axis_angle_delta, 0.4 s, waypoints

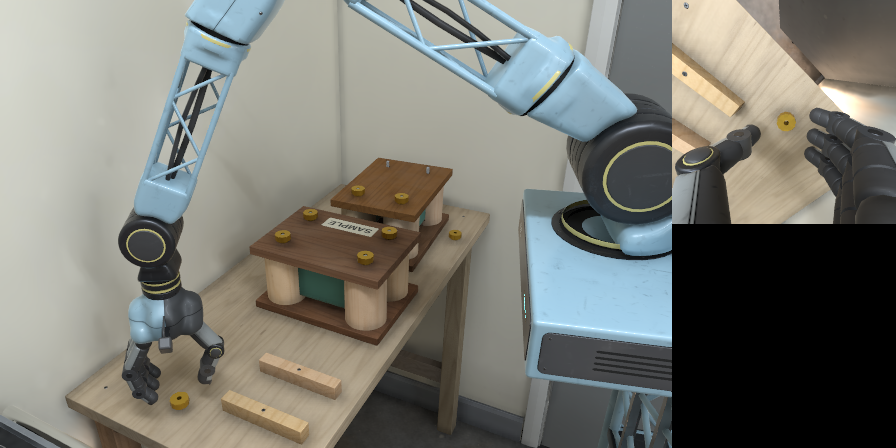R 708 101 64, 1 1 -100, 91 42 1, 63, tips 0 -44 176, 30 42 178, 0 42 178, -30 42 178. Base. Camera 245 782 754, 23 -86 -47, -97 -24 -3

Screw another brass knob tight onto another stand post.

position: 0.0 0.0 -0.1; rotation: -0.42 0.72 -0.54 0.1; gripper: 5.8; thumb: 0.0 0.4 0.0; index: 0.0 -0.3 0.0; middle: 0.0 -0.3 0.0; ring: 0.0 -0.4 0.0
base: 0.0 0.0 0.0
